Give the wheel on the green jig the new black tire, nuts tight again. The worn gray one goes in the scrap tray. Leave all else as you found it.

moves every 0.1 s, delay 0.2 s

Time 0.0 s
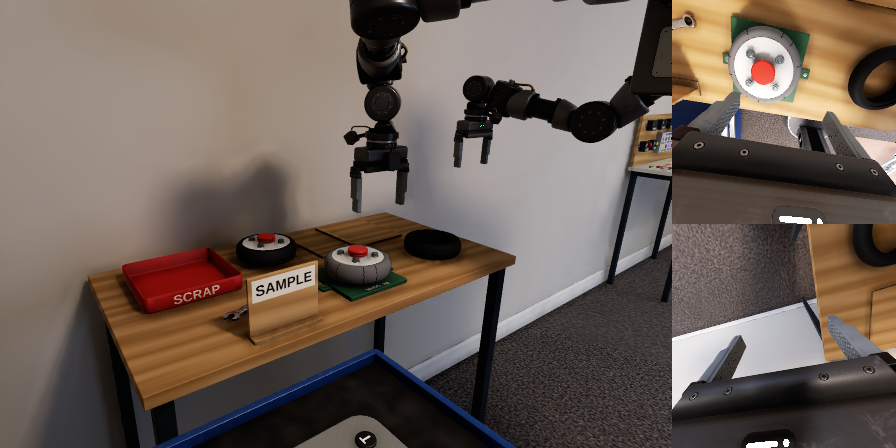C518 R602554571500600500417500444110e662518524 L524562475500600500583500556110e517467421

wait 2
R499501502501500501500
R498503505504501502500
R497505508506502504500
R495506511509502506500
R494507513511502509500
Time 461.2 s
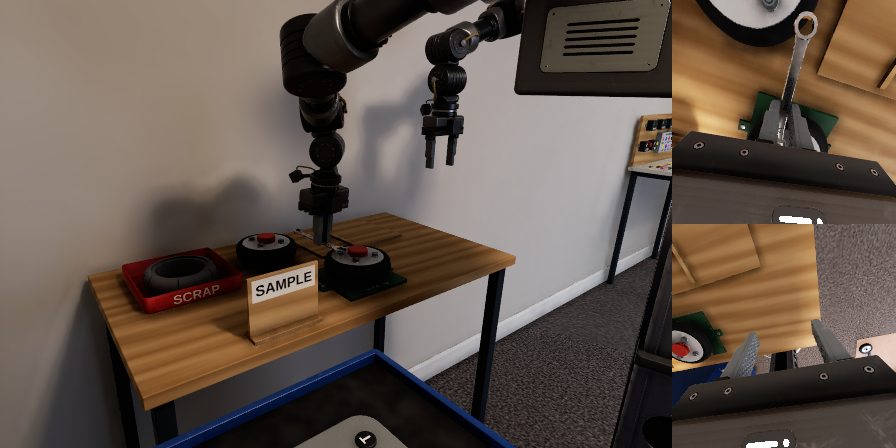C518 R570549535500600500580500559070e617453563 L493586485493600505574502568013e491489428

L503500502500507500500
L506500505500514500500
L509499506500519500500
L509499506500519500500
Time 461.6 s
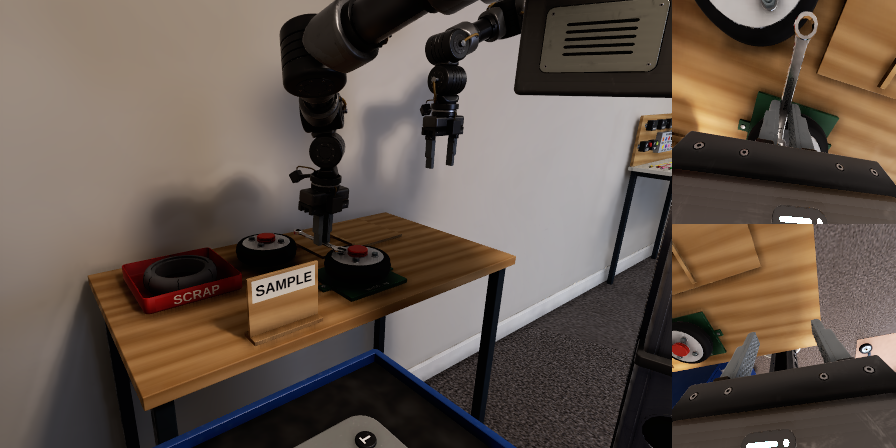C518 R570549535500600500580500559070e617453563 L493586485494600505575502566013e491489429

L511499506500521500500
L512499506500522499500
L513499506500522499500
L514499505500523499500e502493505
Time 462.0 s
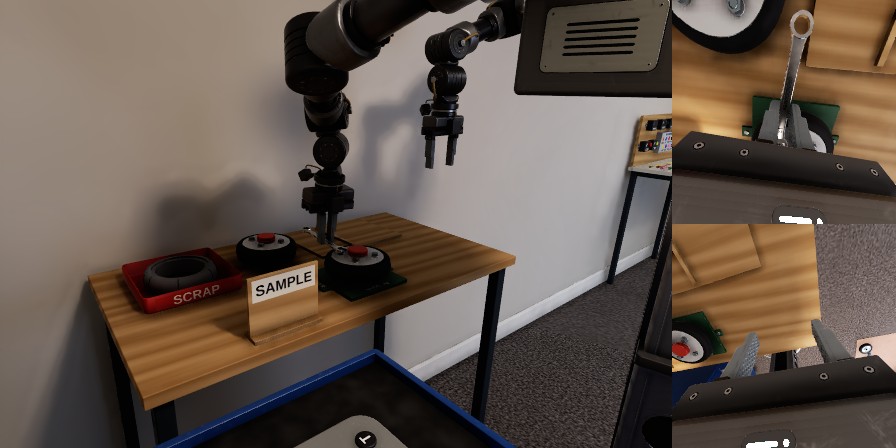C518 R570549535500600500580500559070e616453563 L495586487494600505588503548014e493488431

L514499504501522499500e501494506
L514499503500522499500e501493504
L515500502500522499500e502495505
L515500501500522499500
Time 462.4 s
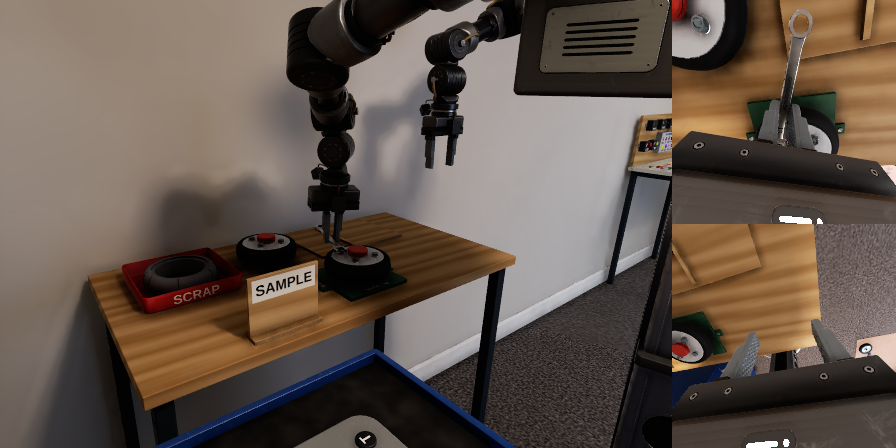C518 R570549535500600500580500559070e617453563 L499586489495600507597503524014e494486432

L512500501500516499500
hold
hold
hold
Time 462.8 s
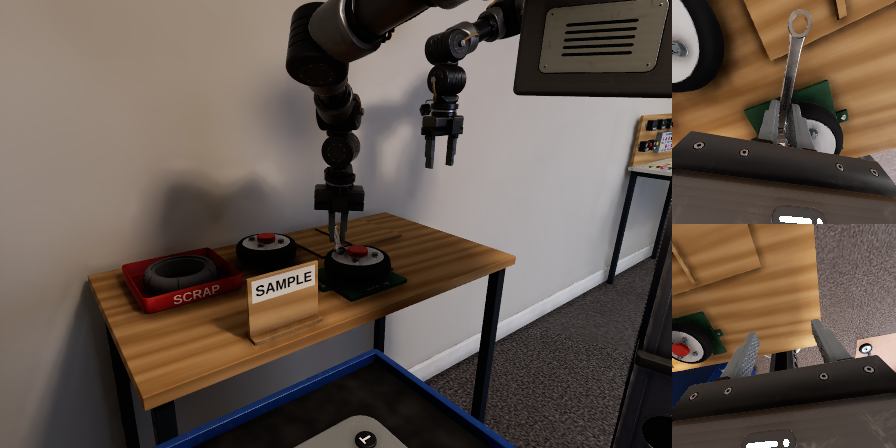C518 R570549535500600500580500559070e617453563 L502586489497600508600503502014e494484434

L509499499500510499500
L513499499500516499500
L515500499500521499500
L515500498499521498500
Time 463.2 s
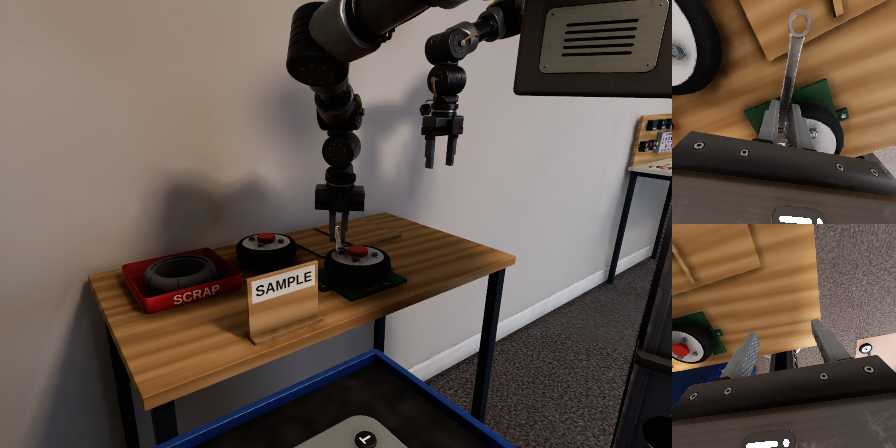C518 R570550535500600500580500559070e617453563 L502586490497600508600503499014e494484434

L512500498499515498500
L509500498500509499500
hold
hold
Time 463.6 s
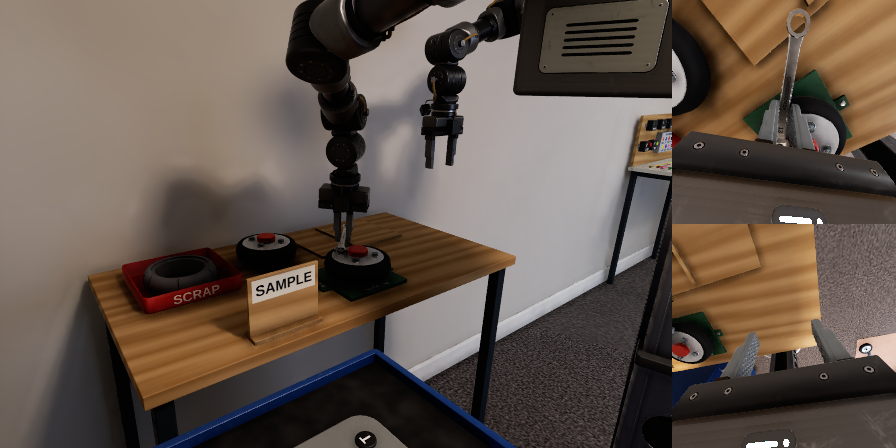C518 R570550535500600500580500559070e617453563 L505586489499600508598503479014e494483434

hold
L503500499499497498500
L499500500499491498500
L497500504500490499500
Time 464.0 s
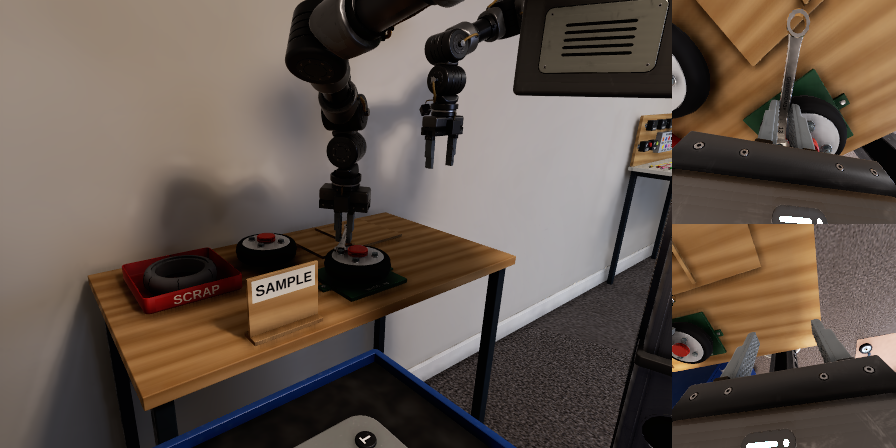C518 R570550535500600500580500559070e617453563 L506586489499600509597503477014e494483434

L495498508500492500500
L496493510500495500500
L497488510500496500500
L501487512500489500500
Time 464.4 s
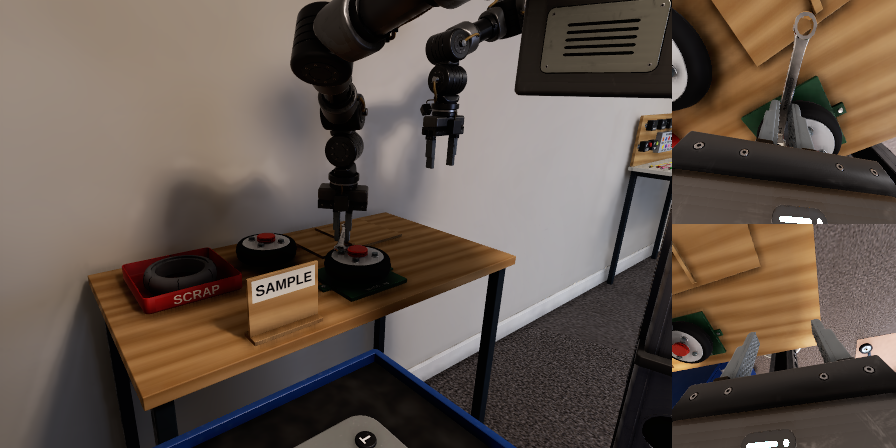C518 R570549535500600500580500559070e617453563 L505586491499600508599502489013e495484435

L503489513500479500500
L505493514500472500500
L505497514500472500500
L504505510500479501500
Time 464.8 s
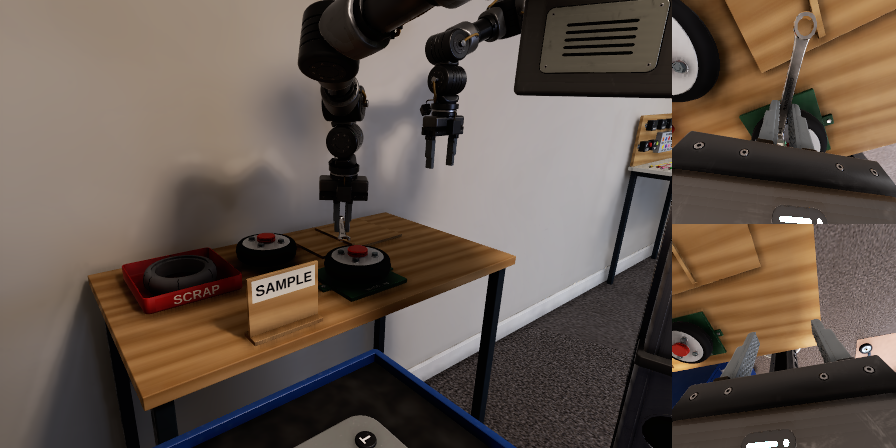C518 R570549535500600500580500559070e617453563 L505582496498600507600502508013e498483438

L503510506500488500500
L501508502500495500500
hold
hold
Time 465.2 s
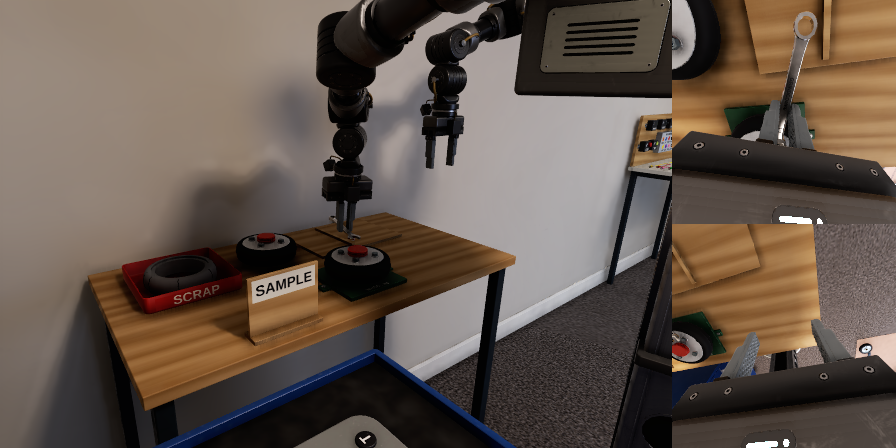C518 R570549535500600500580500559070e617453563 L506584500496600506595502532013e504486441

hold
hold
L502504500500502500500
L504508499500504500500
L506507496e500501499
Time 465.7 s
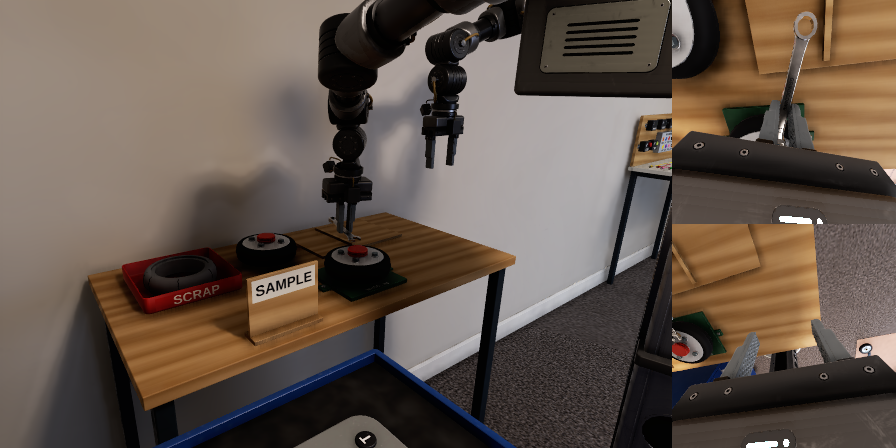C518 R570549535500600500580500559070e617453563 L506584500496600506594502533013e505486442

L505503494
L506500491
L505500491
L503500494
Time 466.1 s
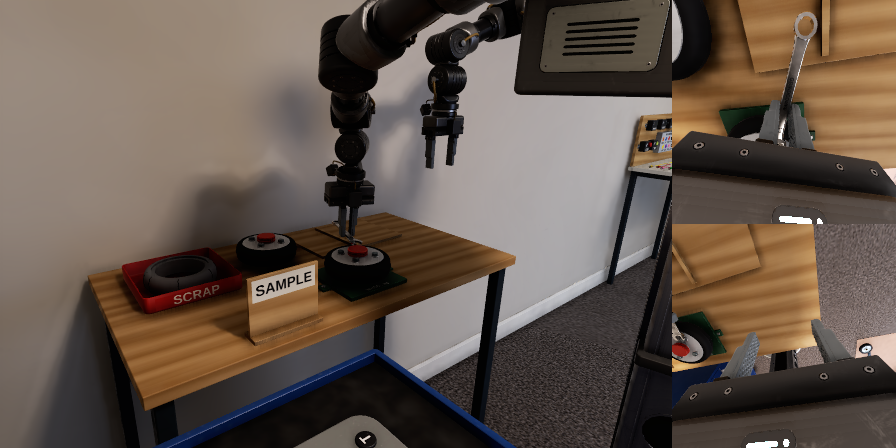C518 R570549535500600500580500559070e617453563 L508586499496600506595502530013e505487441

hold
L501500499
hold
hold
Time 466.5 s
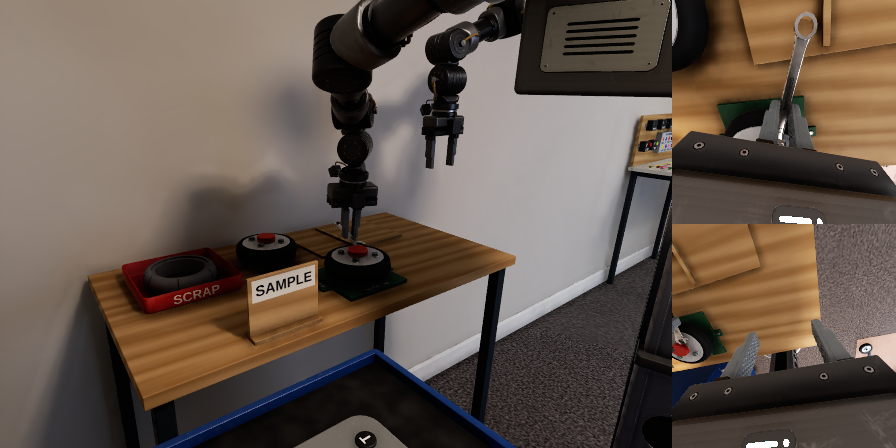C518 R570549535500600500580500559070e617453563 L509586497496600507595502530013e503487440

L505500500500508500500
L509500501500516500500
L511500501500521500500
L512500500500522500500
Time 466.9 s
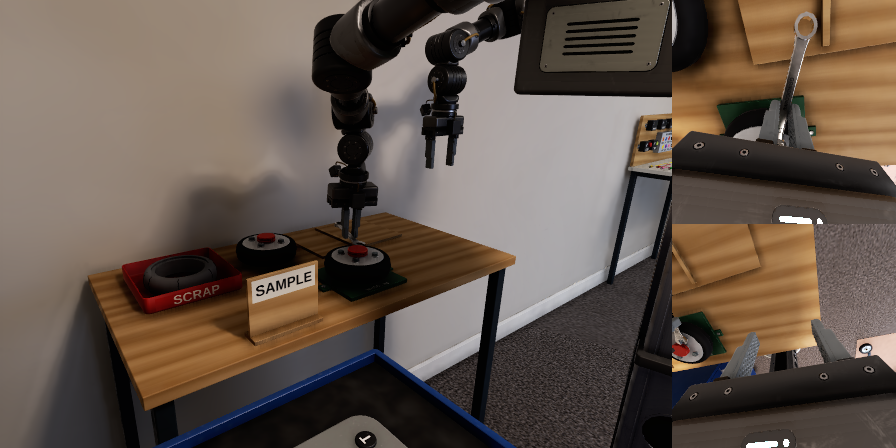C518 R570550535500600500580500559070e617453563 L509586497496600506596502529013e503487440

L512500500500522500500
L511500500500522500500
L511500499500521500500
L511500498501522500500e498493502
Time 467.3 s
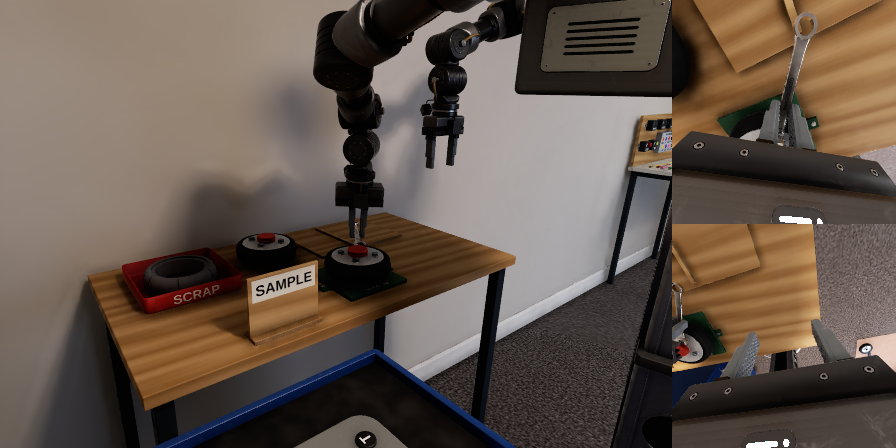C518 R570549535500600500580500559070e617453563 L514586497498600507600502499013e504486441

L511500497501521500500e498492502
L510500496500522500500
L510500495500522500500
L510500495500521499500e498502499
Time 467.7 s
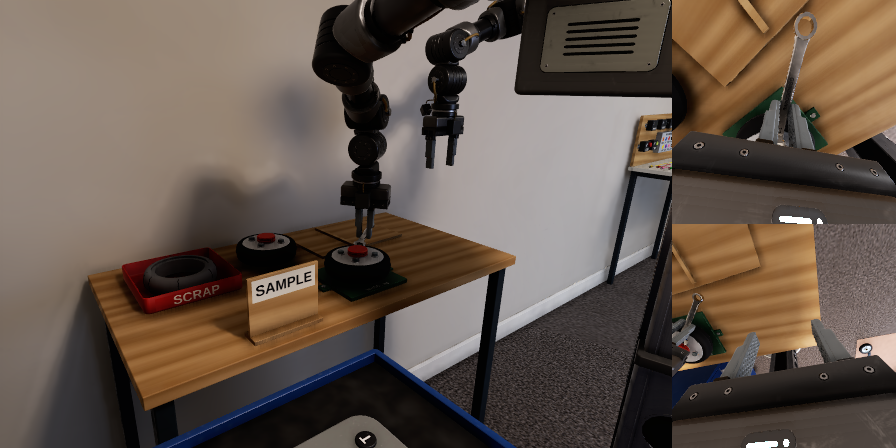C518 R570549535500600500580500559070e617453563 L519586497500600508596502471013e504483442

L510500494500521499500e497503498
L509500494500521500500
L509500494501522500500
L509500493501522500500
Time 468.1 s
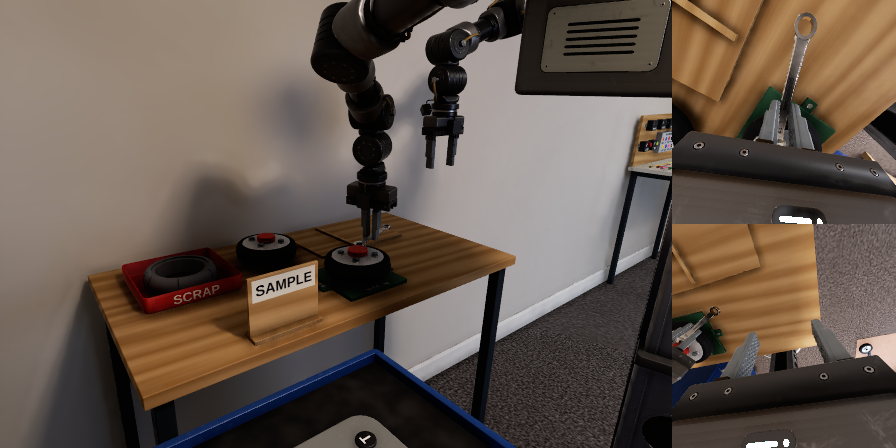C518 R570550535500600500580500559070e617453563 L523586495503600507583502445013e503483442

L508500492500521500500e496501496
L507500491500521500500
L506500490500521500500
L506500490500521499500
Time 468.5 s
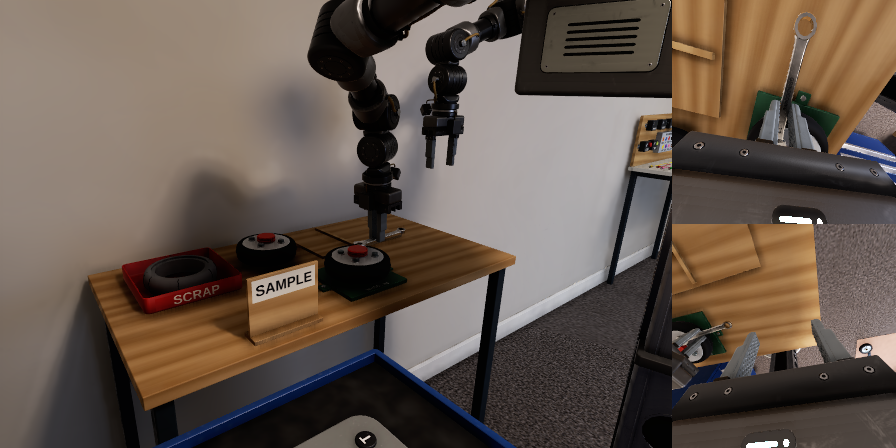C518 R570549535500600500580500559070e617453563 L526586492504600507563503423013e502482441

L506500489499521500500e496500496
L506500489500521500500e495503495
L505500489500522500500
L503499489500522500500
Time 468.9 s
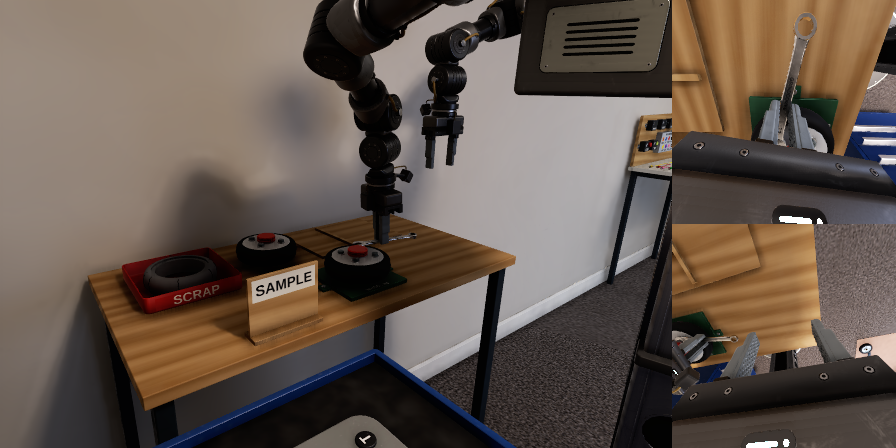C518 R570549535500600500580500559070e617453563 L528586488506600505539502408013e501481441

L502499489500521500500
L502499488500521500500e494501495
L501500488500521500500
L500500488500521499500
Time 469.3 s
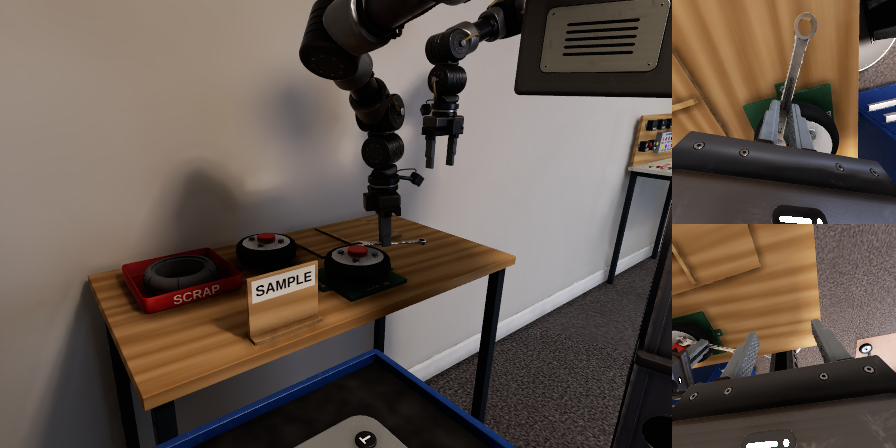C518 R570549535500600500580500559070e617453563 L530586484507600503511502401013e499481440

L498500489500521500500
L498499489500521500500
L497499489500521500500
L497499489500520500500e494501495
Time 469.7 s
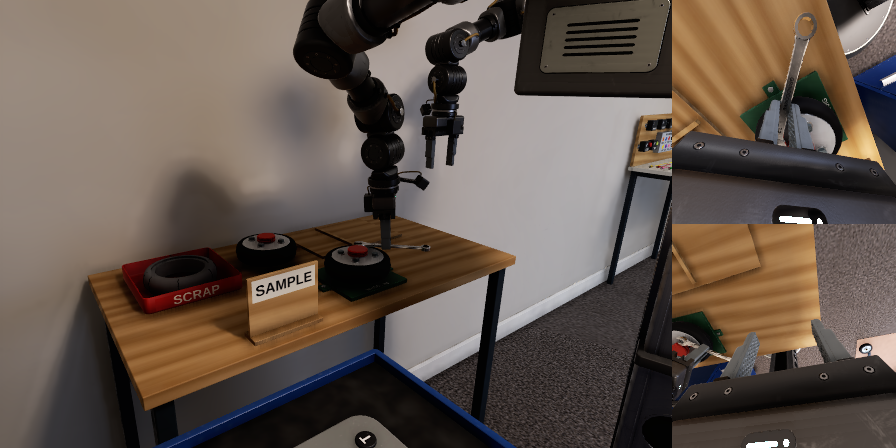C518 R570549535500600500580500559070e617453563 L530586480508600501483502402013e497480438

L498500492500514500500e495504494
hold
hold
hold
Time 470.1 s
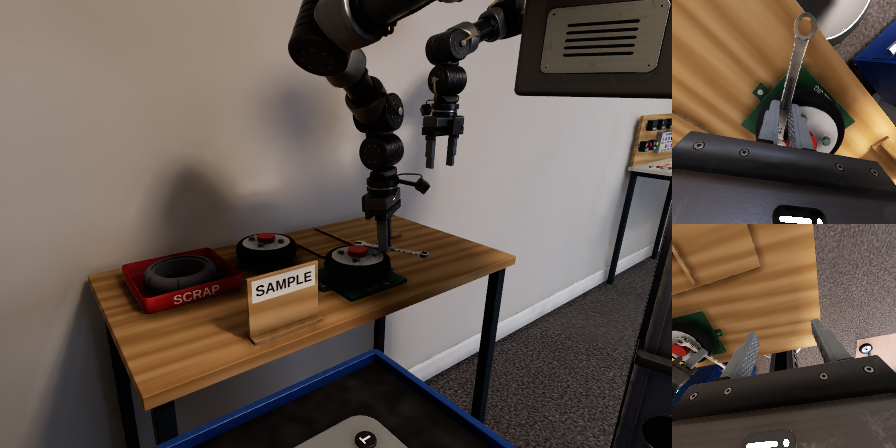C518 R570550535500600500580500559070e617453563 L529586476508600499459502409013e495480436

hold
L500493503499495499500
L499488506499489499500
L499487513500478497500
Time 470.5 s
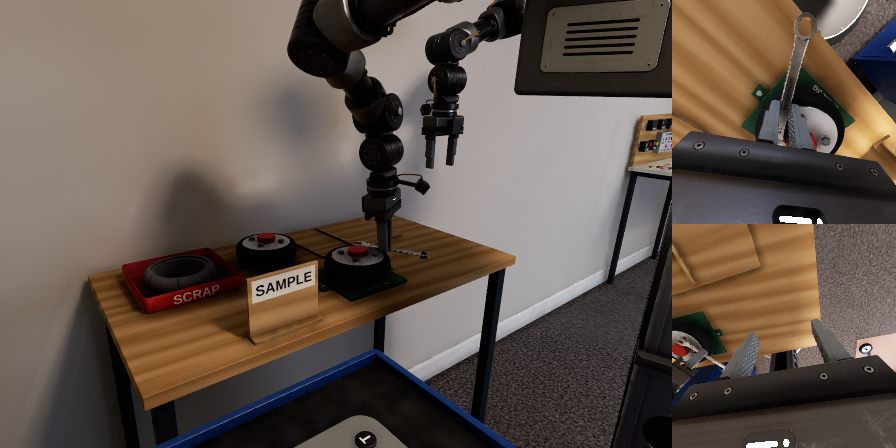C518 R570549535500600500580500559070e617453563 L529586476508600499457502410013e495480436

L500492518501469496500
L499495521501462495500
L497496523501460495500
L495496523502459496500
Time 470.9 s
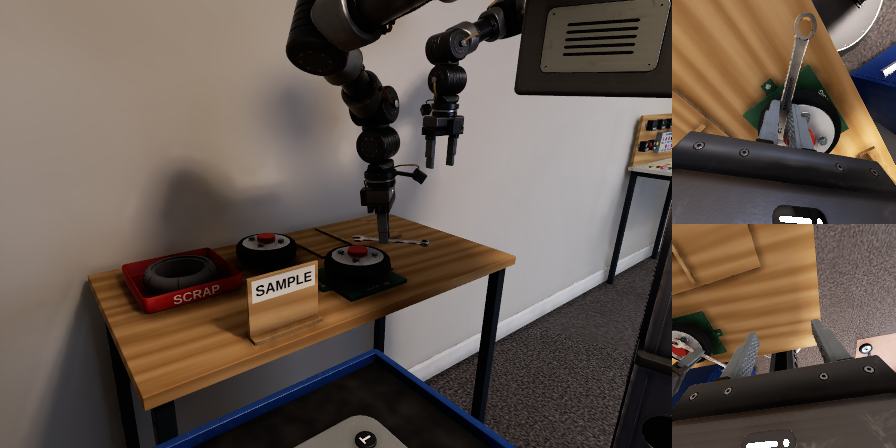C518 R570549535500600500580500559070e617453563 L529582480511599501482503402013e494480435

L493497523502459497500
L490498521502459498500
L487499519501459499500e503508499
L484499517500459500500
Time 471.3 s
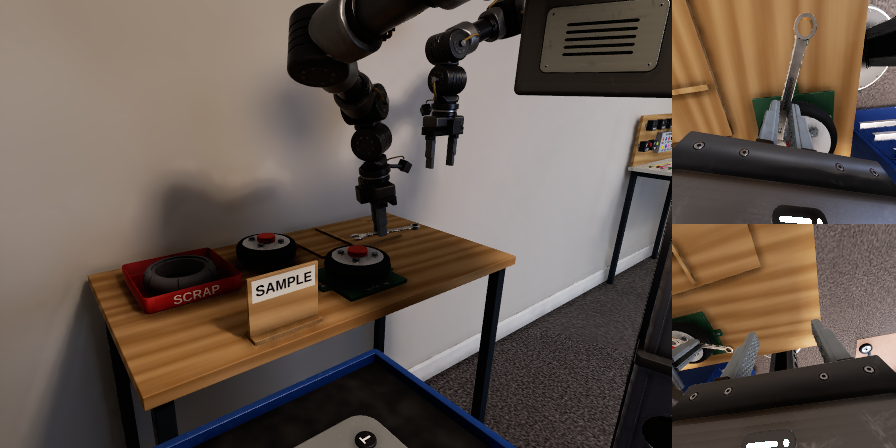C518 R570549535500600500580500559070e617453563 L527581489514599510536504407013e494485433

L482499516500459500500
L481500513500459500500
L481501511500458500500
L479500508500458500500
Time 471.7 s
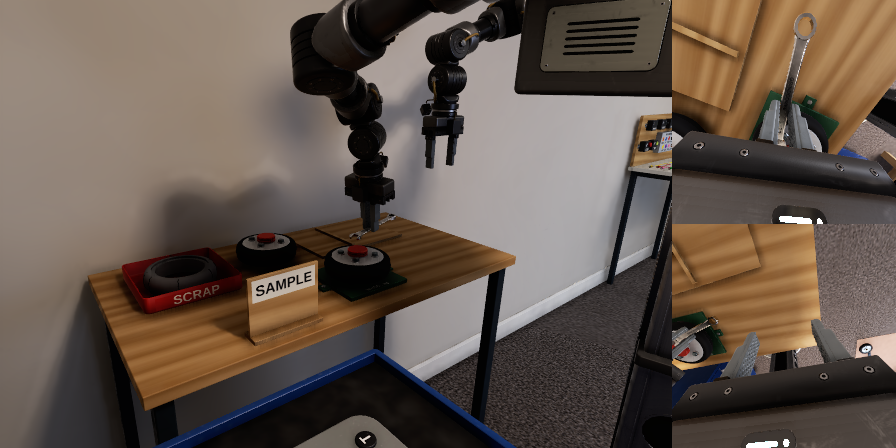C518 R570549535500600500580500559070e617453563 L521581496507598517580504440013e495488433

L478500505500459500500
L478500503500461501500
L480502502500464501500e506503504
L486506501500474501500
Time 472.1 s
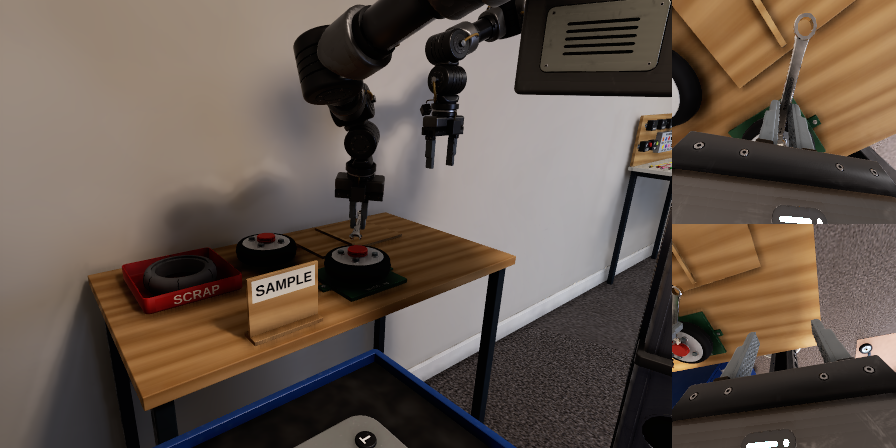C518 R570549535500600500580500559070e617453563 L513581499498598518600504491013e497492433

L491509501500485500500
L497508500500494500500
hold
hold
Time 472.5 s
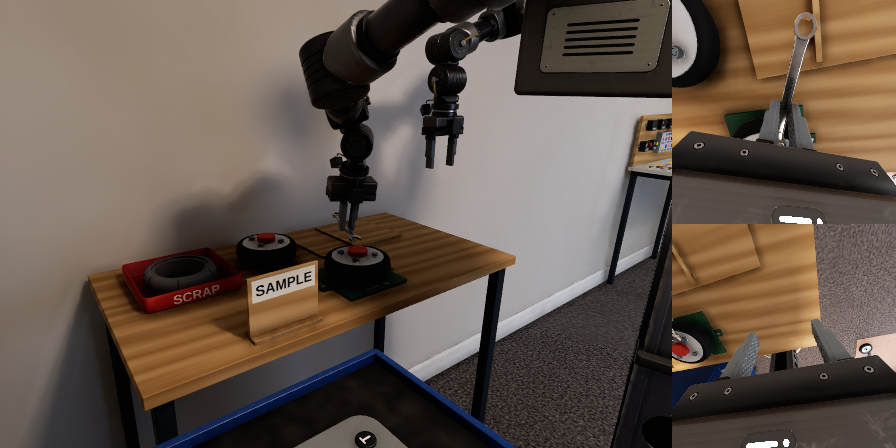C518 R570549535500600500580500559070e617453563 L507583500491598515596505527013e500494434

hold
L500504500
L501508499500501500500
L503507496
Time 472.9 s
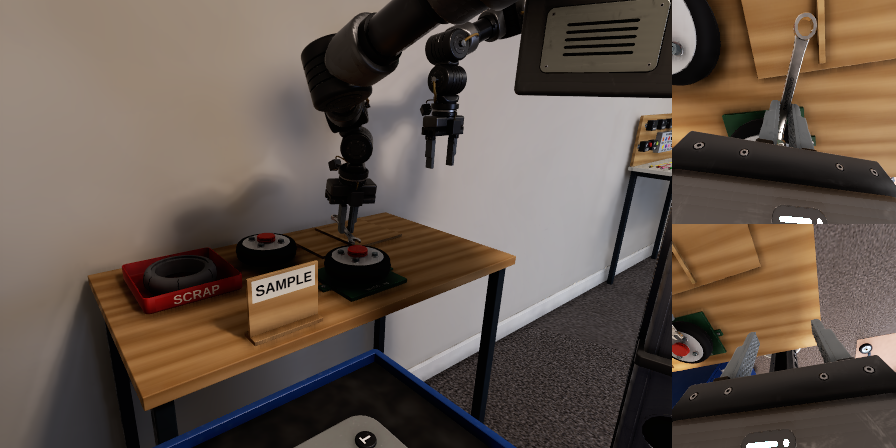C518 R570549535500600500580500559070e617453563 L507584500490598515595505530013e500494434

L505502493
L506500491
L506500490
hold
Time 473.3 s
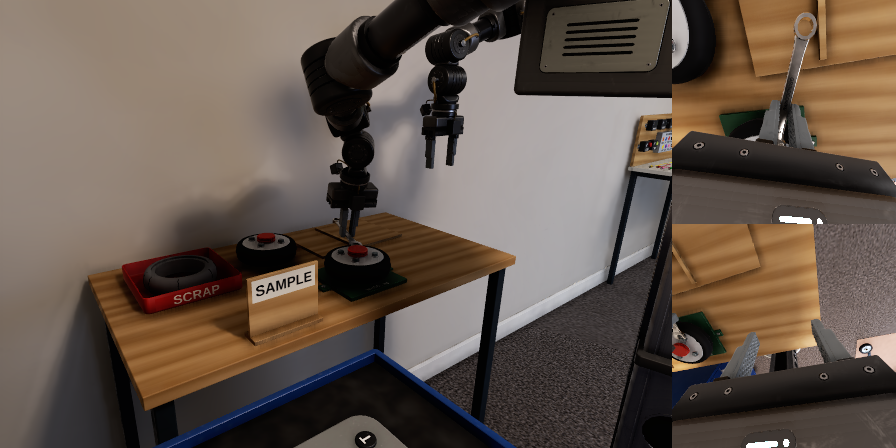C518 R570550535500600500580500559070e617453563 L508586499490598515596505529013e500496433

hold
hold
L504500501500508500500
L508500502500516501500
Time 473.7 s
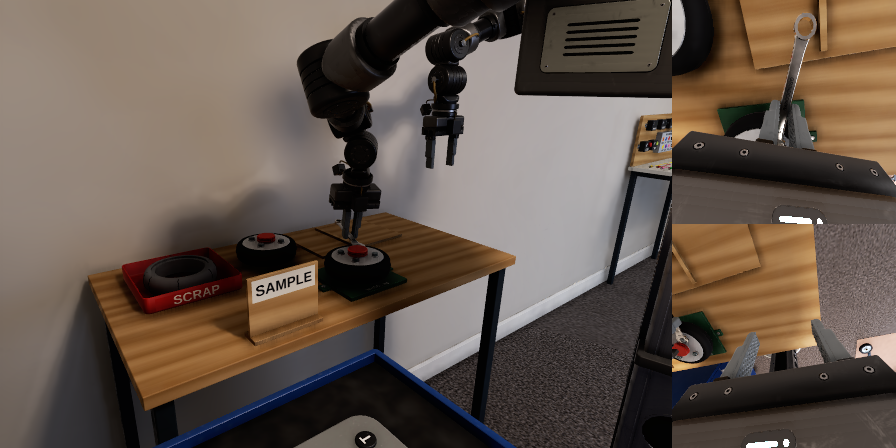C518 R570549535500600500580500559070e617453563 L509586497490598515595505529013e499497431

L511499502500521501500
L511499501500521500500
L512499500500522500500
L512500499500522500500
